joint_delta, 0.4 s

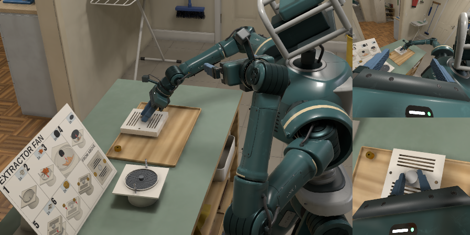R joints 46 77 -68 94 -113 33 19, 521 -455 58, 62 6 -79, 10 -99 0, 33. L joints 76 48 2 128 -58 84 19, 255 148 561, 26 -93 -27, -96 -27 0, 110. Torso joints 463. Base. Camera 388 1225 1091, 0 -85 -53, -100 3 -5

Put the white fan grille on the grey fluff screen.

R560529551589519622523468 L499500500500500500500500 B500500500
